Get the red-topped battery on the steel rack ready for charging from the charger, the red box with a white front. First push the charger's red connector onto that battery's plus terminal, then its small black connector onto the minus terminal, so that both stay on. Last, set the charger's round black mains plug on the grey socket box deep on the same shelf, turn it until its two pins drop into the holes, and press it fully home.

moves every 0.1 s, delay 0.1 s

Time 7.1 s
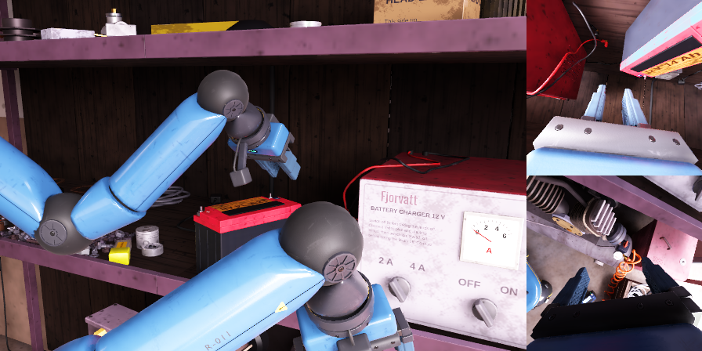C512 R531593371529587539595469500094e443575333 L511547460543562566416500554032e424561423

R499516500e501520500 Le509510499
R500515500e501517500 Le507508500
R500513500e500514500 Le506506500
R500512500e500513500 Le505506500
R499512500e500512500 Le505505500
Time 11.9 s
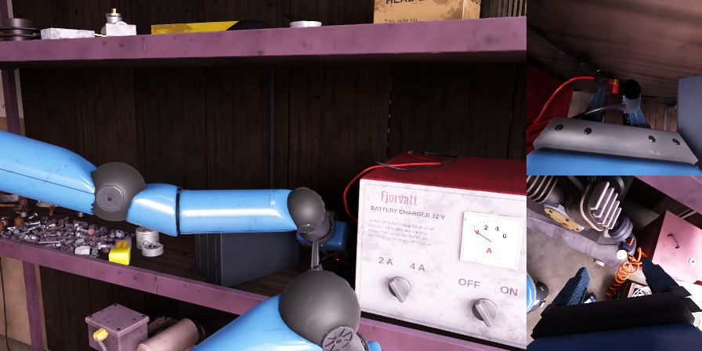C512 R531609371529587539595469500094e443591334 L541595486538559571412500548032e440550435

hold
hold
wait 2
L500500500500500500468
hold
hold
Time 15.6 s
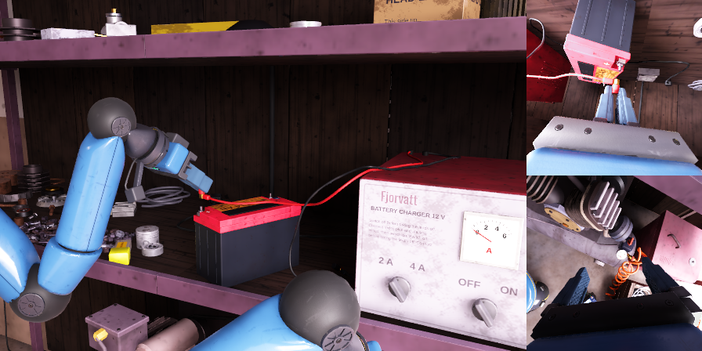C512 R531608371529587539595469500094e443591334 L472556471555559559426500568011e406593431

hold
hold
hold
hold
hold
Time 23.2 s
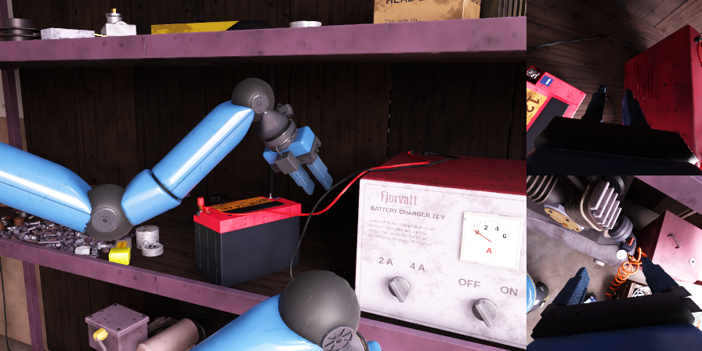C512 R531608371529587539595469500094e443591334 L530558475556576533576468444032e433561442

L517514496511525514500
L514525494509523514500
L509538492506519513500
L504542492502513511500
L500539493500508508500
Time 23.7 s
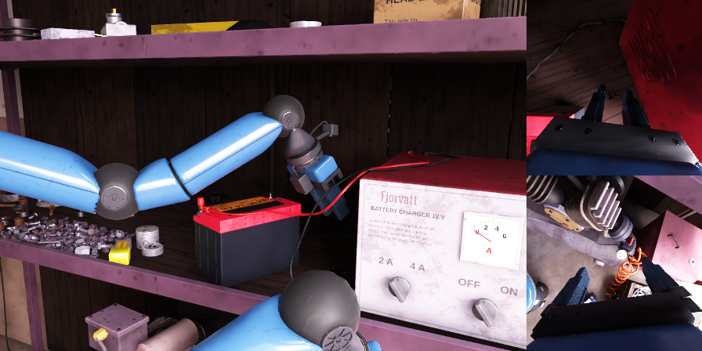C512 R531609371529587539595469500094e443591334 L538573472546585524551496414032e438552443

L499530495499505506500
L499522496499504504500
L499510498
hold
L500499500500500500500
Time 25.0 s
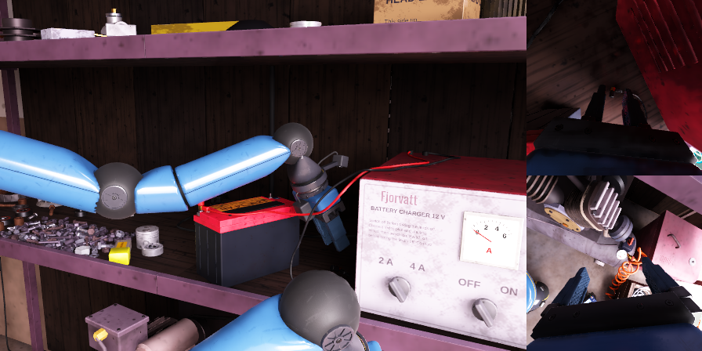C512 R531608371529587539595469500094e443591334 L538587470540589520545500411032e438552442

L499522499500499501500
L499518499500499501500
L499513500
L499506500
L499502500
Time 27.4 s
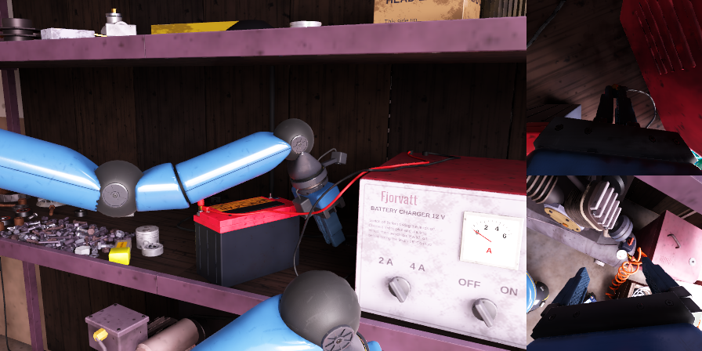C512 R531609371529587539595469500094e443591334 L537581471540589520550497413011e438551442

L498460511494482488500
L496471510490478487500
L494481509488476487500
L494487509487476488500
L494489509486476488500
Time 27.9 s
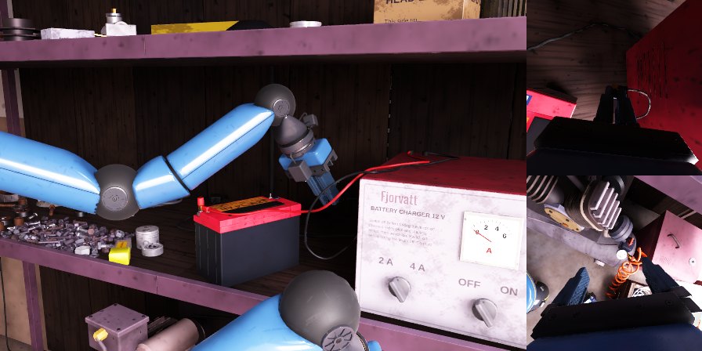C512 R531609371529587539595469500094e443591334 L535563477552582525577467445011e436554445

L494489508485476488500
L493489508485477487500
L493489508485478487500
L493491508484478488500
L493491508483478488500
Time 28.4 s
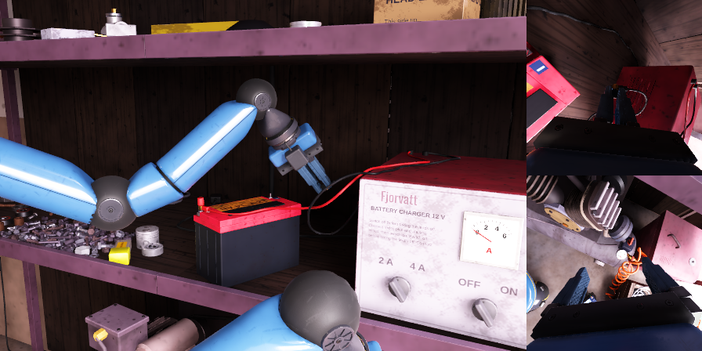C512 R531608371529587539595469500094e443591334 L531558481559576526580441490011e433558447

L491494508481478489500
L490496509481478490500
L489497509481478491500
L489498508480479491500
L489498508480479491500
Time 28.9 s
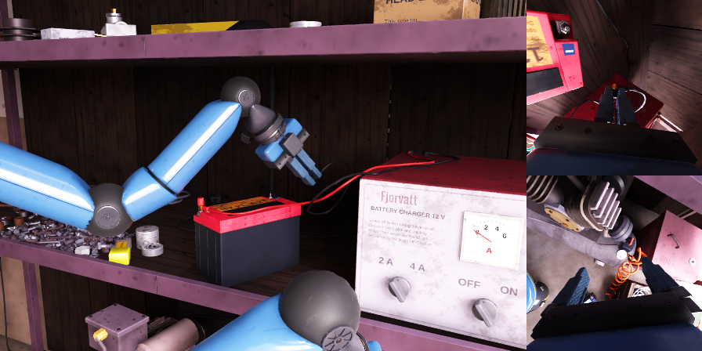C512 R531608371529587539595469500094e443591334 L526556485563573525560433544011e430562450

L489498509480479491500
L488498509480479491500
L488497508480479491500
L487498508479479492500
L484500508479480493500
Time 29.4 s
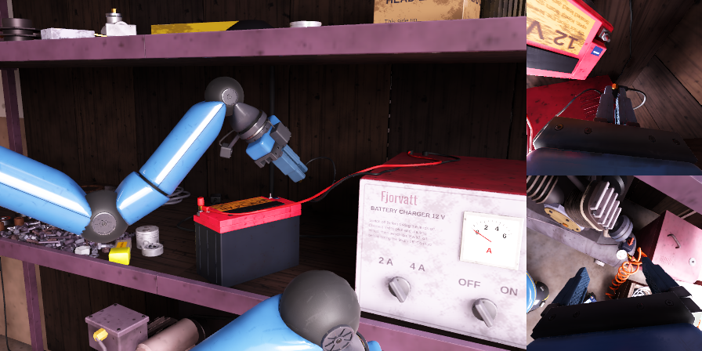C512 R531608371529587539595469500094e443591334 L520554490566571523523451584011e427566454

L481501508479480493500
L479501507479481494500
L480502506481483495500
L483502506483485496500
L485504505486487497500
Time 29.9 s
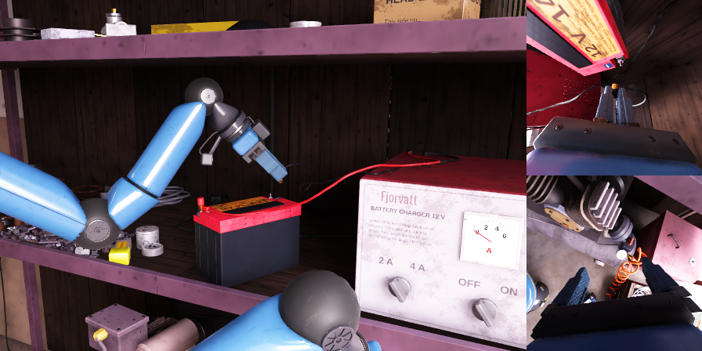C512 R531608371529587539595469500094e443591334 L510555494567572520486486598011e421571457

L487506504489491497500
L491508503494495498500
L495509502498498500500
L498505501
hold
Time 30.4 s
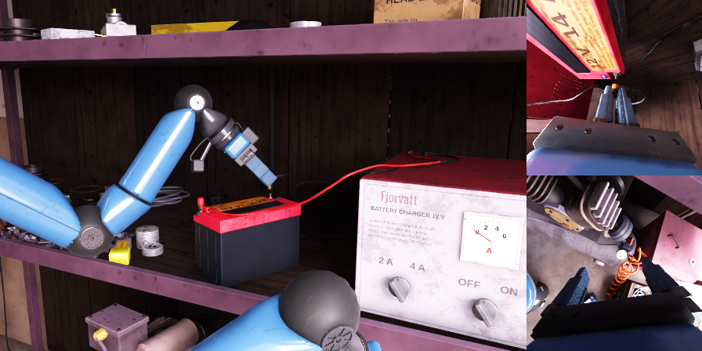C512 R531608371529587539595469500094e443591334 L505559496567572518474500597011e417575459

hold
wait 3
L500501499500500498500
L501502499501500495500
L500503500501500495500
L500503500
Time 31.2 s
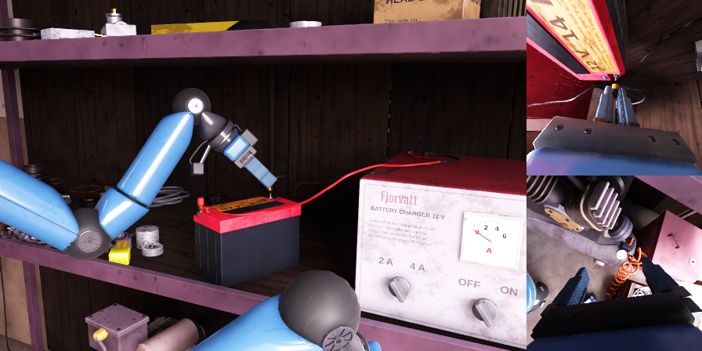C512 R531609371529587539595469500094e443591334 L505560496569570519474500597011e416577458

L500504500
L500505500
L500505500
L500506500
L500508500
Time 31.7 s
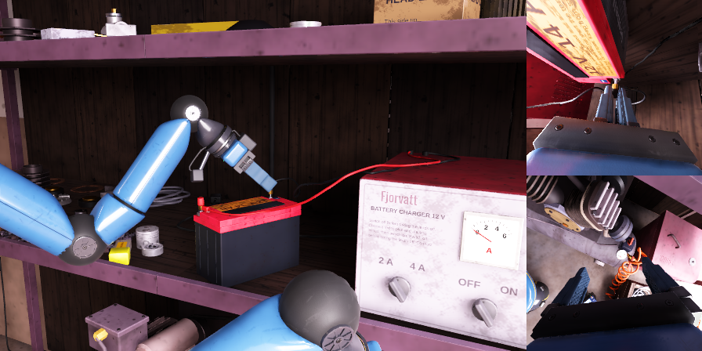C512 R531608371529587539595469500094e443591334 L505562496571568519474500597011e414579458

L500509500500500501500
L500510500
L500510500
L500511500
L500513500
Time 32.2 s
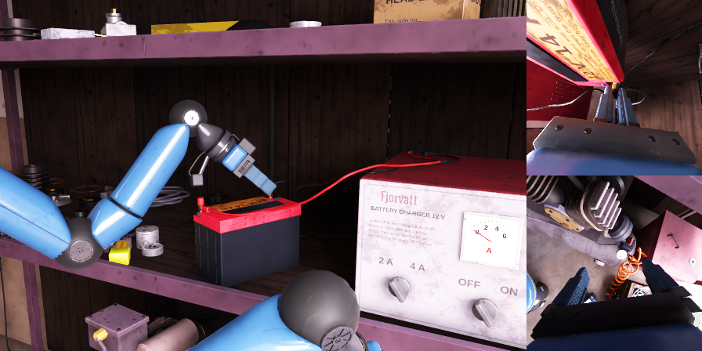C512 R531608371529587539595469500094e443591334 L505563496572567520474500597011e413581457

L500515500
L501517500
L501502501500500500500
hold
hold
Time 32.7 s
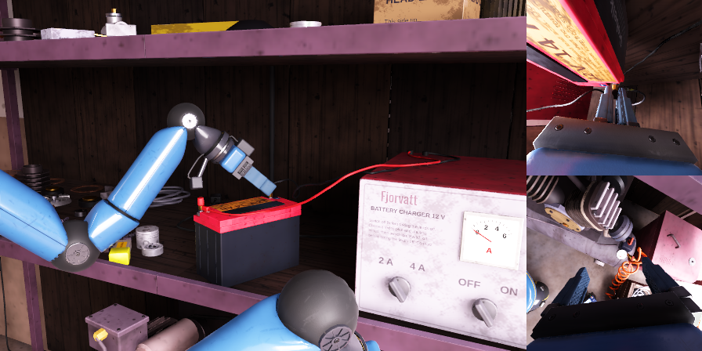C512 R531608370529587539595469500094e443591334 L505564496573565520474499596011e412582456

hold
hold
hold
L501500501
L500498501
hold
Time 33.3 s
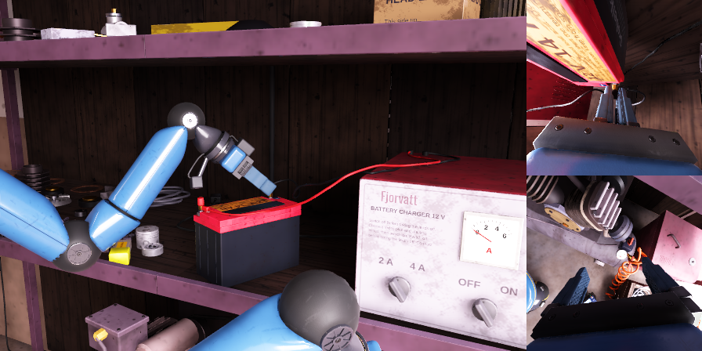C512 R531608371529587539595469500094e443591334 L505564496573565520474500597010e412582457

hold
L500498500
hold
hold
L500498501500500500521
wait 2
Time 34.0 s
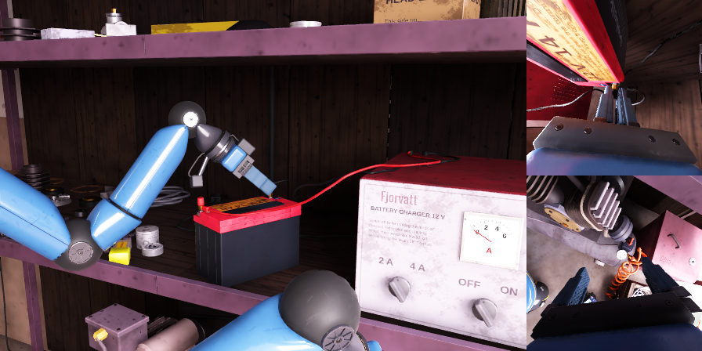C512 R531608371529587539595469500094e443591334 L505564496572566520474500597011e412581457

hold
hold
hold
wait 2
L492491499500500500540
L484483500
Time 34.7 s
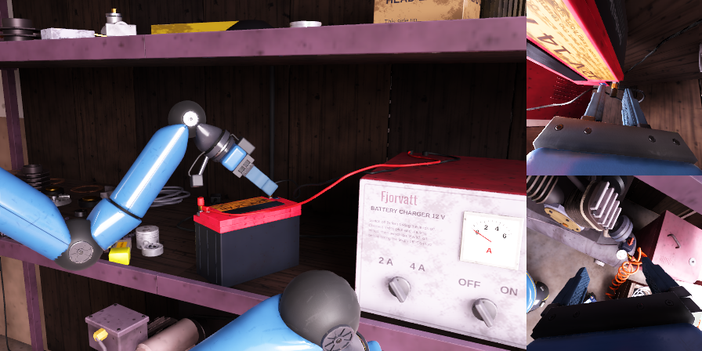C512 R531608371529587539595469500094e443591334 L505563496573566520474500597032e412581457

L477479512500499500500
L475481526500498500500
L478489539500496500500
L483498548499495500500
L486502552499494500500
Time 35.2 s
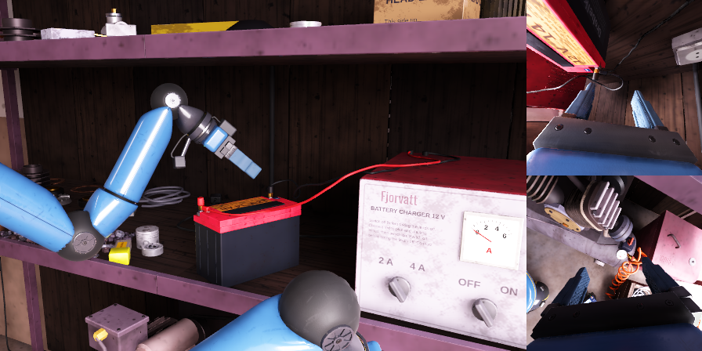C512 R531608371529587539595469500094e443591334 L493554509572566523470500595072e410578467

L485504552500494501500
L484508550501494500500
L484513548500493500500
L483516547500493500500
L483517548500494500500
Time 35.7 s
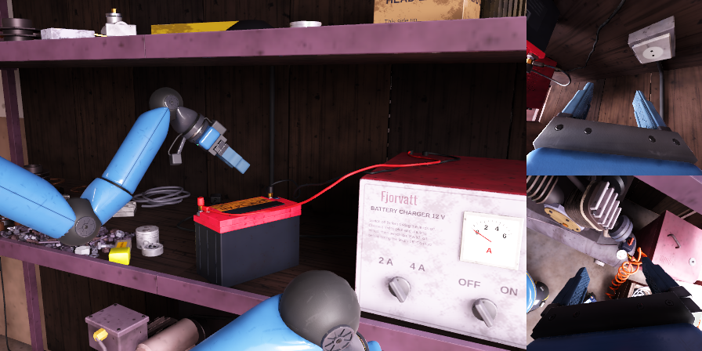C512 R531608371529587539595469500094e443591334 L485558534569566530460500592072e405575476

L483517548500494500500
L483517547500493500500
L482517547500493500500
L481518547500493500500
L481517546501493500500
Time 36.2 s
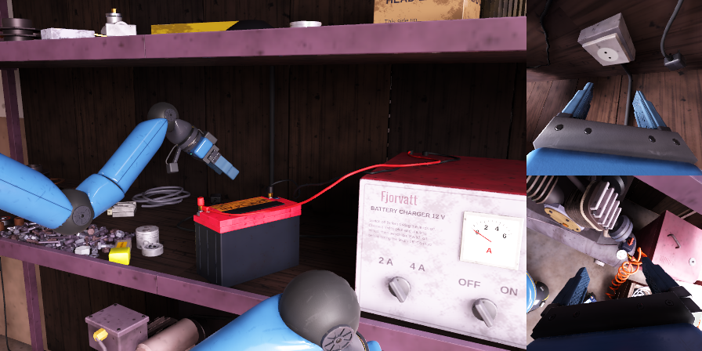C512 R531608371529587539595469500094e443591334 L476568560565567537449501586072e398572484

L481517544501494500500
L483515540500495500500
L486513534500495500500
L489509525500496500500
L492506517500497501500
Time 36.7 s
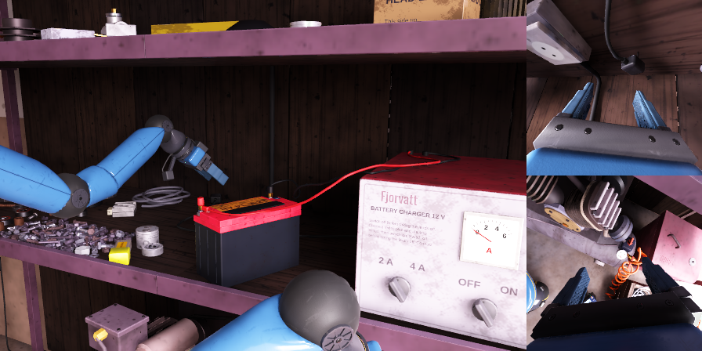C512 R531608371529587539595469500094e443591334 L466578585560567544440501580072e393564493

L497502509
L500501502
hold
hold
hold
hold
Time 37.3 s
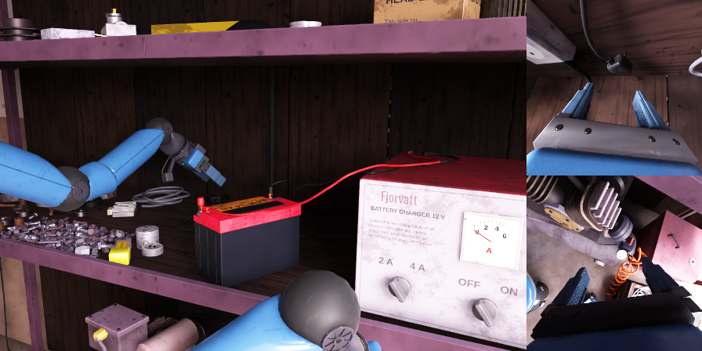C512 R531608371529587539595469500094e443591334 L464579588558567546438500579072e393563494

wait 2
L502510503502500500500
L505521506503500500500
L505525507503501500500
L504523505503501500500
L501519503
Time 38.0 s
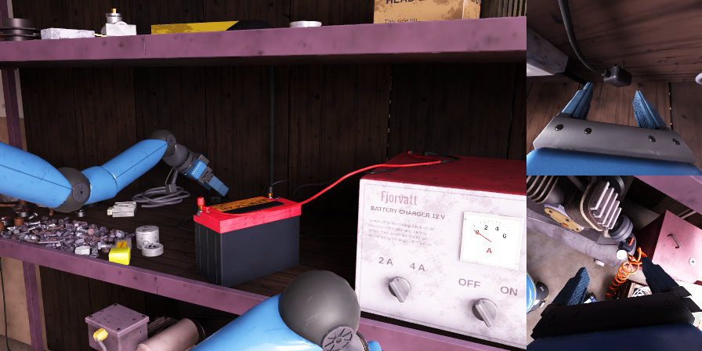C512 R531609371529587539595469500094e443591334 L466589591559565548439497579072e393564494

L500514500
L499507500
hold
hold
hold
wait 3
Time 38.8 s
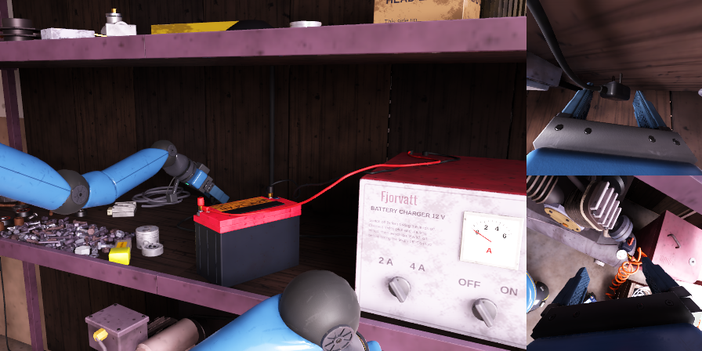C512 R531608371529587539595469500094e443591334 L466593591559565548439496579072e393565493

L500499500
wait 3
L500499499500500500460
L500499500500500500460
L500500500500500500460
hold
L499500500500500500460
L500500500500500500490
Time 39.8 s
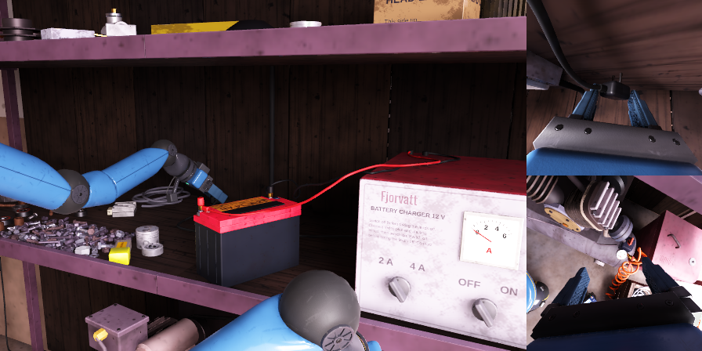C512 R531608371529587539595469500094e443591334 L466593591559565548439496579053e393564493

L500500500500500500490
L500500499500500500490
hold
L500500500
hold
hold
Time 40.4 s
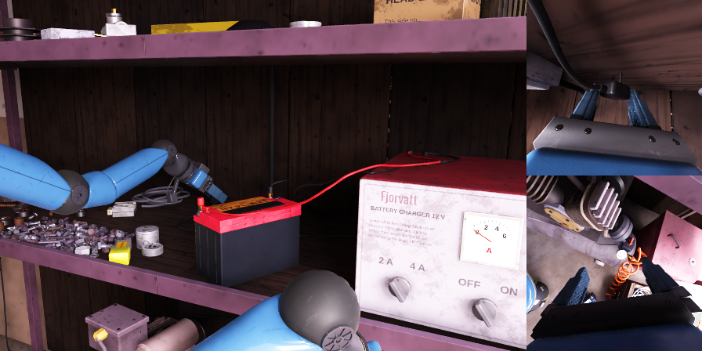C512 R531608371529587539595469500094e443591334 L466593591559565548439496579052e393564493

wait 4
L500501500
hold
hold
L500489499500496500500
L501478497499491500500
L506469488499483500500
L511468478499476500500
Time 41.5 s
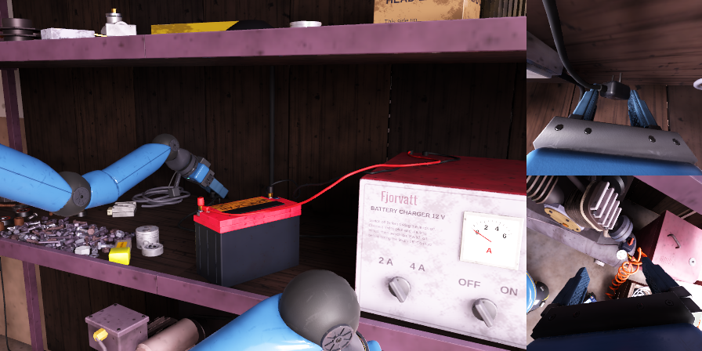C512 R531609371529587539595469500094e443591334 L467587590554565553432497573052e394565492

L517474469499472500500
L520481465499470499500
L522487464499469499500
L522492465500470500500
L521497468500472500500
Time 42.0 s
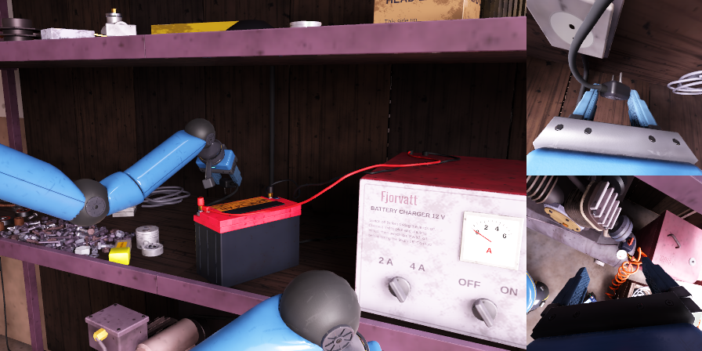C512 R531609371529587539595469500094e443591334 L477576573520566572404499528052e409567480

L520500471499476499500
L516502476499480499500
L512505482500484500500
L508507488500489500500
L504508493500493499500
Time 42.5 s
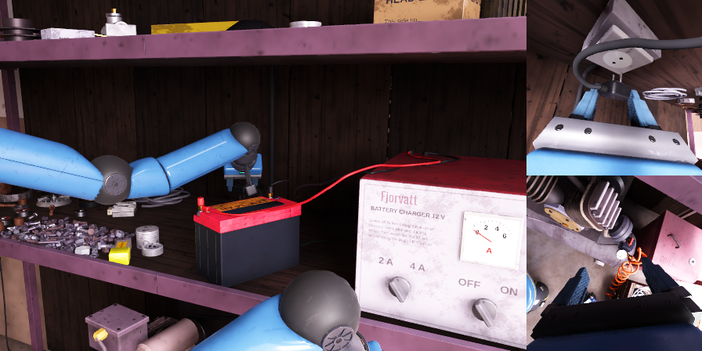C512 R531609371529587539595469500094e443591334 L486578560492566574401499489052e424553472

L501506496
L500502499499499500500
hold
hold
hold
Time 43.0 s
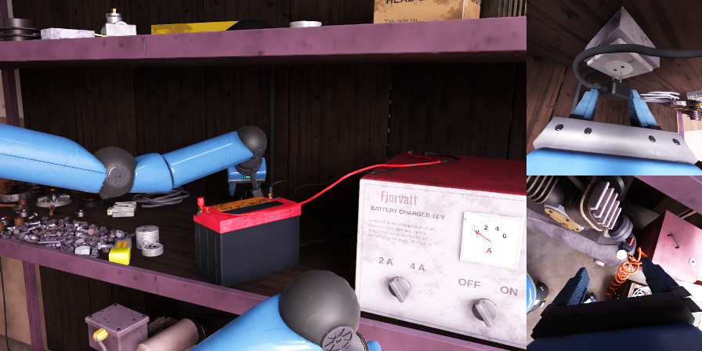C512 R531609371529587539595469500094e443591334 L486580559489567573401500485052e426549472

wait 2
L500500499
L499502498
L499503498
L499504499
L500504500
L500504500
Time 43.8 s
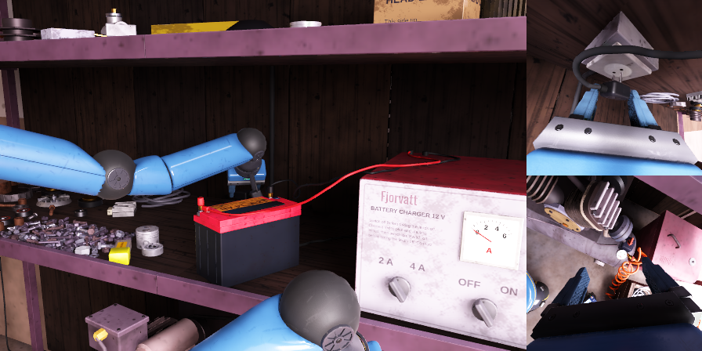C512 R531608371529587539595469500094e443591334 L486581558489567573401500485052e426550472

L500504500
L500505500
L499505499
L500507498
L500508498498500500500
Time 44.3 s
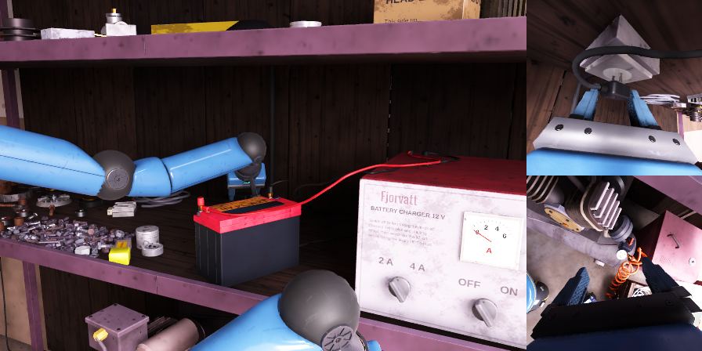C512 R531608371529587539595469500094e443591334 L486583559489566574401500485052e426551472

L500510499497500500500
L500511499
L500511499
L500513498
L500515498
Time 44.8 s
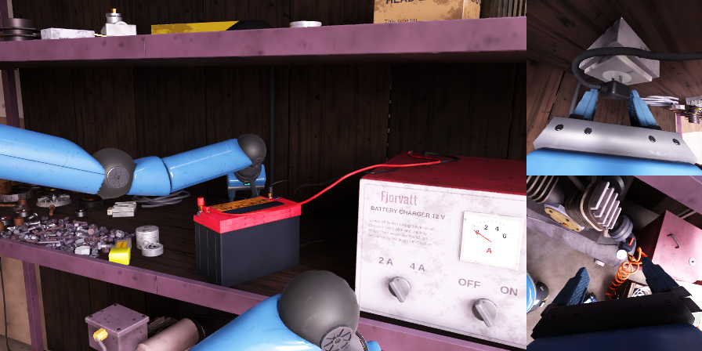C512 R531608370529587539595469500094e443591334 L486584559488567574401501483052e426550472

L501515498
L500514498
L500516499
L500518499
L500519499
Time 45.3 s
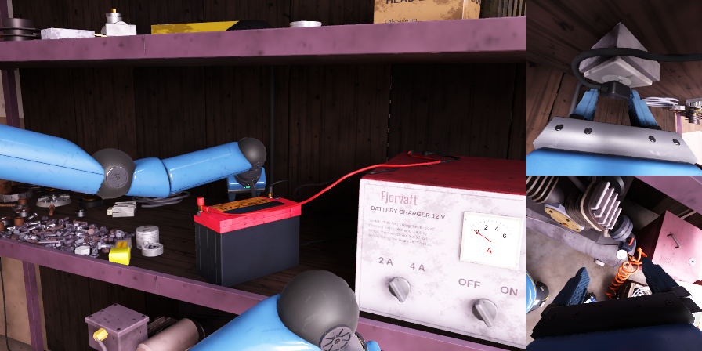C512 R531608370529587539595469500094e443591334 L486586559488566574401501483052e426550472

L500521498
L500521499496501501500
L500521498
L500522499
hold
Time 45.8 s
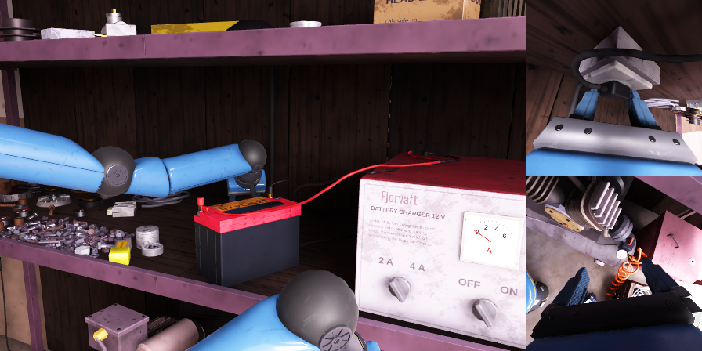C512 R531608370529587540595469500094e443591334 L486587559488566574401501484052e426549472

hold
hold
L500510499
L500500499
L500498498
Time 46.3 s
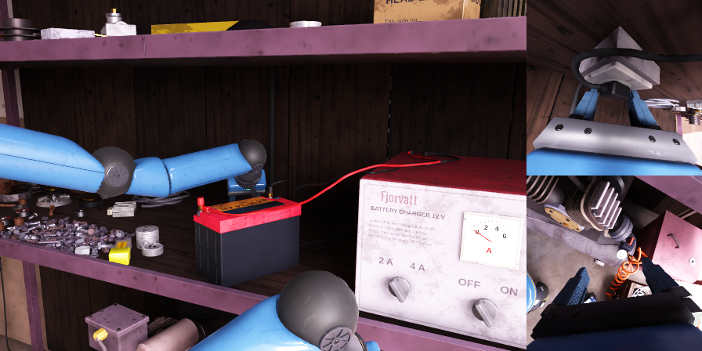C512 R531608370529587539595469500094e443591334 L486587559488567573401501484052e426549472

L500497498
hold
hold
L500497498
hold
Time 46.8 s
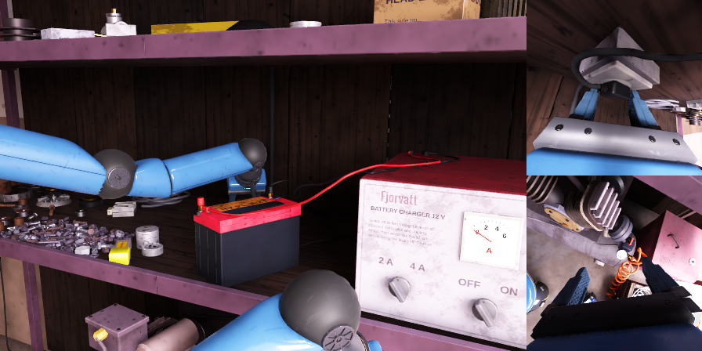C512 R531608371528587539595469500094e444591334 L486587559488568573401500484052e426550472

L499498499500500500500
hold
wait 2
L500499499500500500520
hold
hold
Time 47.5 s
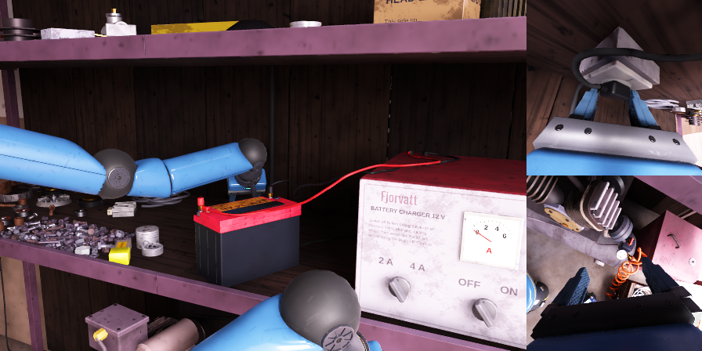C512 R531608371529587539595469500094e443591334 L486587559488568573401500484053e426550472

L499499500
hold
hold
hold
L500488499499501500500
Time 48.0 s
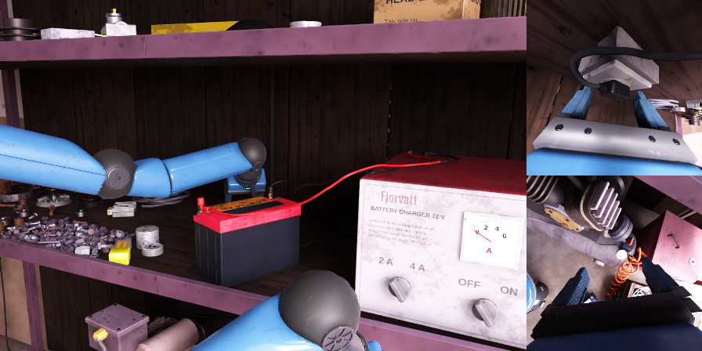C512 R531608371529587539595469500094e443591334 L486587559488568573401500484072e426550472

L500477498499502500500
L496473494500504500500
L492474489500507500500
L489475485500511500500
L485477480500514500500
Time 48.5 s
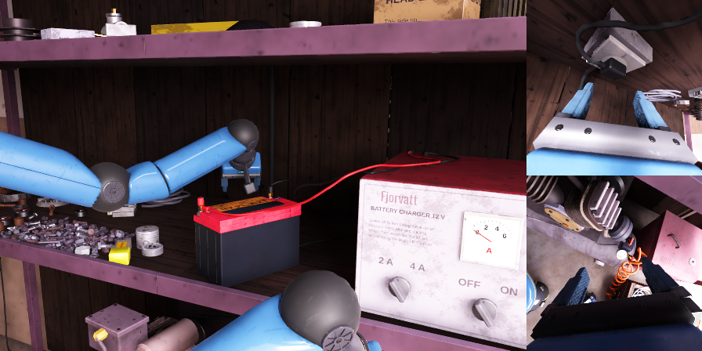C512 R531609371528587539595469500094e443591334 L484575555495568573400500493072e424556471

L482479476499516500500
L482481476500516500500
L483482478500515501500
L487486482500512501500
L491490487500509500500
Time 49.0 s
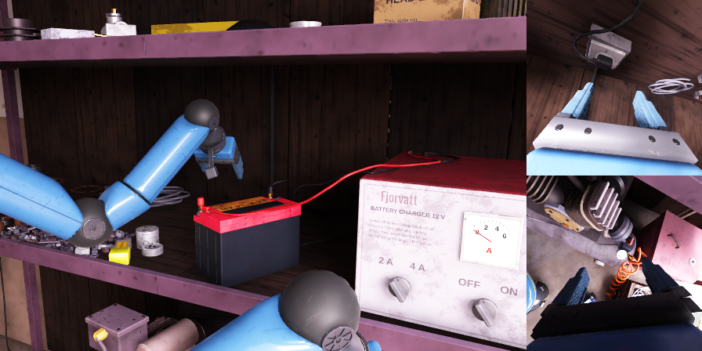C512 R531608371529587539595469500094e443591334 L475564543516568571402500522072e415573466

L494495493500505500500
hold
hold
L500499500
hold
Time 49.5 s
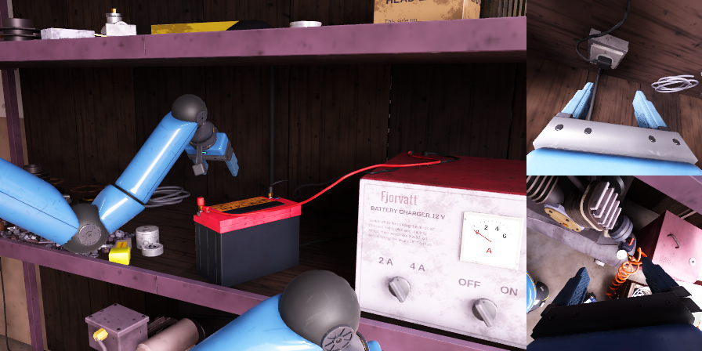C512 R531608371529587539595469500094e443591334 L473562540520569570404500528072e413576465

hold
hold
L500500500
hold
hold
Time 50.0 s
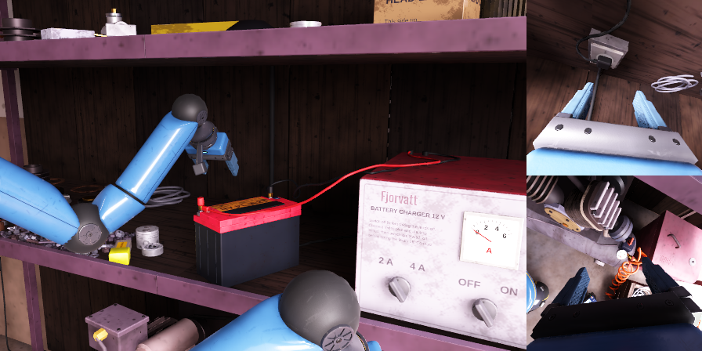C512 R531608371529587539595469500094e443591334 L473562540520569570404500528072e413576465

hold
hold
hold
hold
hold
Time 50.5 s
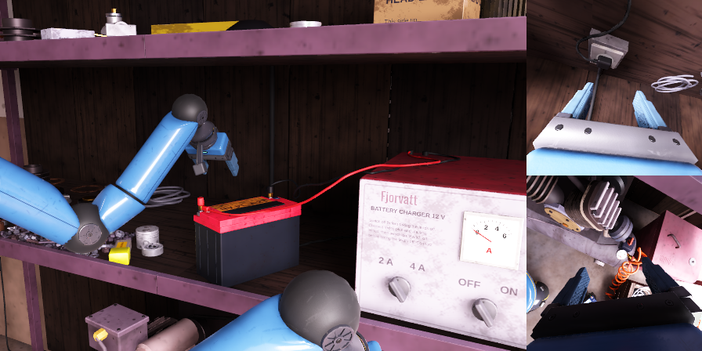C512 R531608371529587539595469500094e443591334 L473562540520569570404500528072e413576465

done
